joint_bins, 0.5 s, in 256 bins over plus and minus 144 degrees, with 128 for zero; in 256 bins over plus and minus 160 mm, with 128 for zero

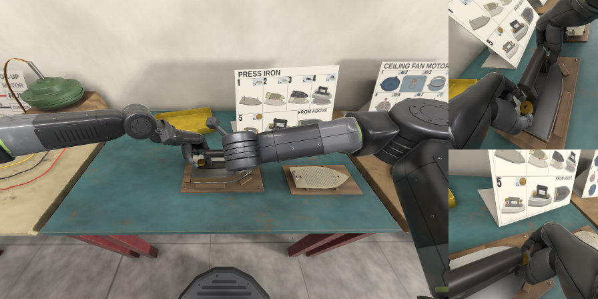R joints 106 23 -99 118 -123 101 -35, 491 -53 73, 21 21 -96, 70 -71 -1, 11, tips 14 28 124, 15 64 125, 6 44 74, -10 40 66, -21 39 59. L joints 114 47 -111 108 105 -38 14, 488 83 73, -21 -21 -96, -70 72 0, 12, tips 15 -28 124, 15 -66 125, 6 -43 74, -10 -40 66, -21 -39 60. Torso joints 177. Base. Head 0 37. Camera 167 3 477, 68 0 -73, 0 -100 0

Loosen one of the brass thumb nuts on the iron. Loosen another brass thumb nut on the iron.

128 144 127 131 127 95 84 0 128 134 126 129 120 125 128 128 125 128 128 125 128 128 124 130 128 127 139 93 121 182 0 129 117 126 129 137 126 128 128 123 128 128 124 129 128 125 128 128 128 128 128 128
